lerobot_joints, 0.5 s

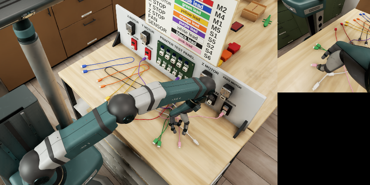R joints -73 62 47 102 -115, 256 514 63, 47 -33 -82, -87 -35 -36, 13, tips 15 27 125, 15 67 125, 6 43 74. Torso joints 610. Base. Camera 525 26 1009, -45 42 -78, 69 72 -1
{"j1.pos": -73.0, "j2.pos": 61.7, "j3.pos": 46.6, "j4.pos": 101.7, "j5.pos": -114.6, "grip.pos": 14, "thumb_x.pos": 15.0, "thumb_y.pos": 26.5, "thumb_z.pos": 124.5, "index_x.pos": 15.2, "index_y.pos": 66.8, "index_z.pos": 125.5, "middle_x.pos": 6.2, "middle_y.pos": 43.1, "middle_z.pos": 74.3, "t1.pos": 610.4, "forward.pos": 0.0, "left.pos": 0.0, "turn_left.pos": 0.0}

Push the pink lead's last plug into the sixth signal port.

{"j1.pos": -72.4, "j2.pos": 66.5, "j3.pos": 39.5, "j4.pos": 112.5, "j5.pos": -154.8, "grip.pos": 14, "thumb_x.pos": 14.7, "thumb_y.pos": 26.6, "thumb_z.pos": 124.5, "index_x.pos": 15.2, "index_y.pos": 67.3, "index_z.pos": 125.3, "middle_x.pos": 5.8, "middle_y.pos": 43.5, "middle_z.pos": 73.6, "t1.pos": 610.5, "forward.pos": 0.0, "left.pos": 0.0, "turn_left.pos": 0.0}
